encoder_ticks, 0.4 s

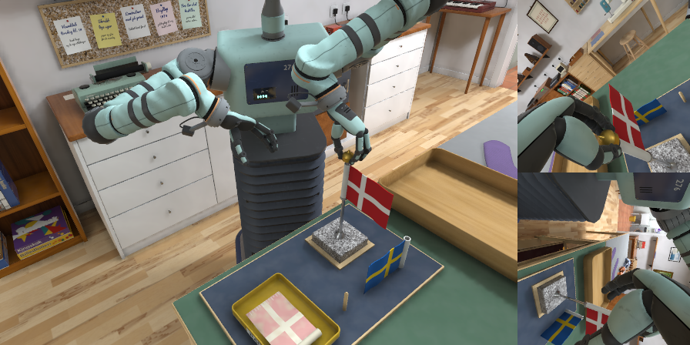R joints 58 64 -30 127 -97 71 85, 419 -89 276, 57 39 -72, -61 79 -6, 70, tips 13 -2 105, 17 81 106, 3 81 105. L joints 132 45 -106 111 -122 108 -83, 472 98 279, 0 1 -100, -68 -74 -1, 16, tips 14 -25 104, 21 -52 105, 5 -55 105. Torso joints 228. Base. Camera 1079 -129 689, -82 4 -57, 10 99 -6
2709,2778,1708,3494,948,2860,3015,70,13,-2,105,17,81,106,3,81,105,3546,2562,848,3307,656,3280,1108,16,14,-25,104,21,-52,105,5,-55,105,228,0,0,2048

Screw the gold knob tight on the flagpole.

2709,2778,1708,3494,947,2860,3016,70,13,-2,105,17,81,105,3,81,105,3528,2662,868,3415,601,3109,976,0,14,-53,91,18,-40,100,5,-40,98,228,0,0,2048
